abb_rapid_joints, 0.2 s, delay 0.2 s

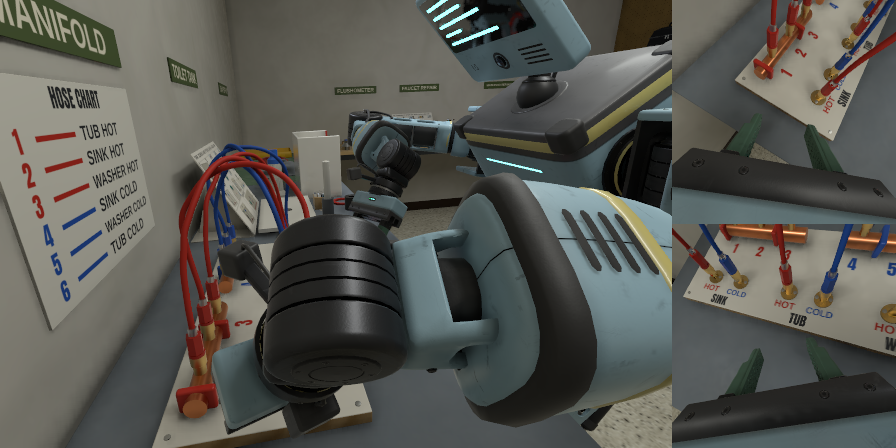R joints 132 27 -100 122 -122 67 75, 500 -8 96, 51 31 -80, 49 -87 -2, 60. L joints 122 50 -85 57 -59 76 -66, 671 362 116, 22 -57 -79, -94 -35 -1, 60. Torso joints 314. Base. Camera 649 643 380, -15 -94 -32, -98 18 -4
T_ROB_R: MoveAbsJ [131.7,27.0,-99.6,122.5,-122.1,67.3,75.3], vmax, fine, tool0;
T_ROB_R: g_MoveTo 60.4;
T_ROB_L: MoveAbsJ [122.4,49.8,-85.3,56.7,-59.1,76.0,-66.1], vmax, fine, tool0;
T_ROB_L: g_MoveTo 59.8;
Set_torso [313.9];
Set_base [0.0,0.0,0.0];

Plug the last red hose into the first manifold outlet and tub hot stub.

Stop;
